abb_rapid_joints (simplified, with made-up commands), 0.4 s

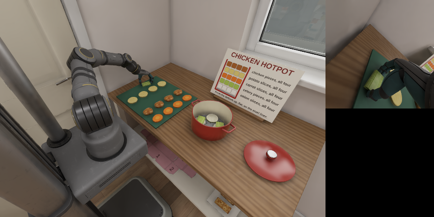R joints -75 71 -50 71 17 38 65, 511 336 20, 0 -1 -100, 94 -34 0, 52, tips 13 7 105, 18 71 106, 4 71 105. Torso joints 572. Base. Camera -33 -431 625, 49 56 -67, 72 -69 -4
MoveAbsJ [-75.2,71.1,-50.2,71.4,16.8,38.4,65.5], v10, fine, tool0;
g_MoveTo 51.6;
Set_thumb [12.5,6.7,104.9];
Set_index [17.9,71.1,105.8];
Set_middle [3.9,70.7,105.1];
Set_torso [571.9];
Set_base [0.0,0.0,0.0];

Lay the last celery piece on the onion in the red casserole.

MoveAbsJ [-75.8,66.0,-51.2,74.0,15.8,40.5,63.3], v80, fine, tool0;
g_MoveTo 36.6;
Set_thumb [12.5,12.6,104.9];
Set_index [17.9,68.9,105.9];
Set_middle [3.9,66.9,105.1];
